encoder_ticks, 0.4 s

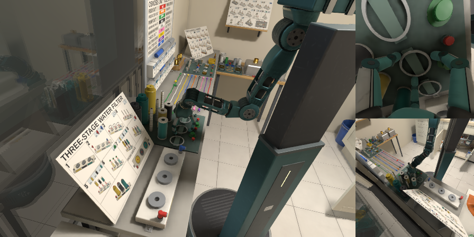R joints -68 5 99 -36 -86 -118, 271 309 15, 0 0 -100, -100 -6 0, 75, tips 0 -43 153, 41 24 152, -40 23 152. Torso joints 764. Base. Camera -564 664 697, 77 -30 -56, -31 -95 9
1272,2108,3174,1644,1075,702,75,0,-43,153,41,24,152,-40,23,152,764,0,0,2048

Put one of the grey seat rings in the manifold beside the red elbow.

1271,2107,3170,1643,1077,703,55,0,-36,152,37,21,152,-35,20,152,764,0,0,2048
